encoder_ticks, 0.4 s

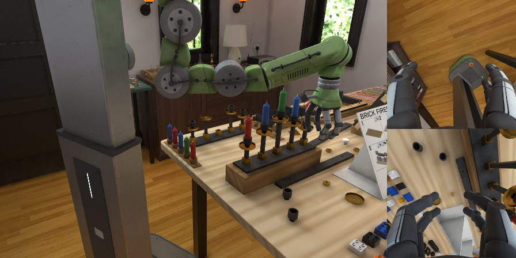R joints 57 -11 90 32 125 142 20, 319 -567 224, 1 0 -100, 68 73 1, 47, tips 18 -32 147, 18 32 146, -18 32 147, -18 -32 147. L joints 80 -45 65 91 57 -144 112, 128 463 128, 0 0 -100, 70 -71 0, 126, tips 18 74 147, 18 -74 147, -18 -74 147, -18 74 147. Torso joints 742. Base. Camera -593 -709 599, 75 53 -40, 57 -82 -2
2702,1920,3068,2410,3473,3662,2280,47,18,-32,147,18,32,146,-18,32,147,-18,-32,147,2956,1538,2785,3084,2700,405,3321,126,18,74,147,18,-74,147,-18,-74,147,-18,74,147,742,0,0,2048

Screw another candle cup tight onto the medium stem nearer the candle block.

2841,1775,3013,2534,3563,3525,2212,47,18,-32,147,18,32,146,-18,32,147,-18,-32,147,2956,1538,2784,3085,2699,405,3321,126,18,74,147,18,-74,147,-18,-74,147,-18,74,147,742,0,0,2048
